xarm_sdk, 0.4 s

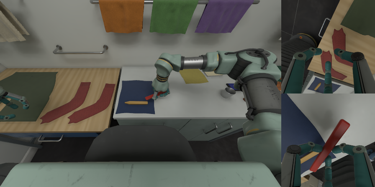R 460 -110 488, 0 0 -100, -90 -43 0, 25, tips 0 -24 132, 16 10 132, -16 10 132. L 301 547 601, 0 -1 -100, 53 85 0, 39, tips 0 27 147, 24 -14 147, -24 -14 147. Base. Head 0 52. Camera 100 2 970, 62 0 -79, 0 -100 0
right.set_servo_cartesian([459.5, -109.8, 487.8, 179.9, -0.1, -64.7])
right.set_gripper_position(151)
right.move_thumb(0.0, -24.4, 132.5)
right.move_index(15.7, 9.9, 132.1)
right.move_middle(-16.0, 9.8, 131.9)
left.set_servo_cartesian([301.0, 547.3, 601.2, -179.7, 0.5, 147.7])
left.set_gripper_position(236)
left.move_thumb(0.0, 27.4, 146.6)
left.move_index(24.3, -13.7, 146.6)
left.move_middle(-24.3, -13.8, 146.6)
base.move(0.0, 0.0, 0.0)
head.move(-0.1, 51.7)

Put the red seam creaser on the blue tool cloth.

right.set_servo_cartesian([446.6, -29.9, 480.7, 179.9, 0.2, -78.6])
right.set_gripper_position(63)
right.move_thumb(0.0, -20.9, 130.5)
right.move_index(14.5, 6.6, 130.7)
right.move_middle(-15.6, 6.3, 130.7)
left.set_servo_cartesian([301.0, 547.4, 601.2, -179.7, 0.5, 147.7])
left.set_gripper_position(237)
left.move_thumb(0.0, 27.7, 146.7)
left.move_index(24.7, -13.5, 146.7)
left.move_middle(-24.7, -13.6, 146.7)
base.move(-0.1, -0.1, 0.0)
